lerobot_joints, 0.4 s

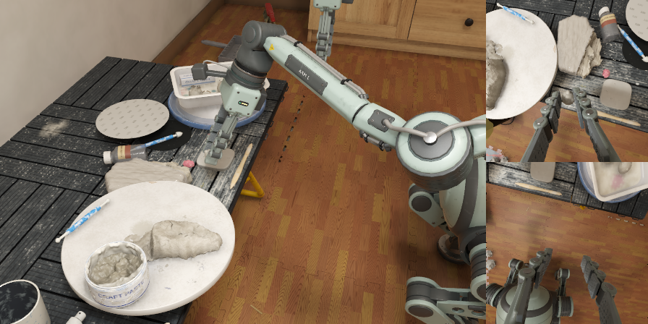R joints 81 33 -77 93 82 -98 58, 573 -113 532, 0 0 -100, 0 -100 0, 56. L joints 59 15 -54 66 30 -88 63, 740 136 424, 36 18 -91, 44 -90 -1, 23. Torso joints 18. Camera 475 809 972, 23 -75 -63, -96 -28 -1
{"right_j1.pos": 80.7, "right_j2.pos": 33.0, "right_j3.pos": -77.1, "right_j4.pos": 92.6, "right_j5.pos": 82.5, "right_j6.pos": -98.1, "right_j7.pos": 58.2, "right_grip.pos": 48, "left_j1.pos": 58.7, "left_j2.pos": 14.8, "left_j3.pos": -54.3, "left_j4.pos": 65.9, "left_j5.pos": 29.8, "left_j6.pos": -88.3, "left_j7.pos": 63.1, "left_grip.pos": 20, "t1.pos": 18.4}

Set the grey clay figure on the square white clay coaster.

{"right_j1.pos": 80.7, "right_j2.pos": 33.0, "right_j3.pos": -77.1, "right_j4.pos": 92.6, "right_j5.pos": 82.5, "right_j6.pos": -98.1, "right_j7.pos": 58.2, "right_grip.pos": 32, "left_j1.pos": 60.7, "left_j2.pos": 8.9, "left_j3.pos": -56.1, "left_j4.pos": 58.9, "left_j5.pos": 32.3, "left_j6.pos": -80.6, "left_j7.pos": 48.9, "left_grip.pos": 19, "t1.pos": 18.4}
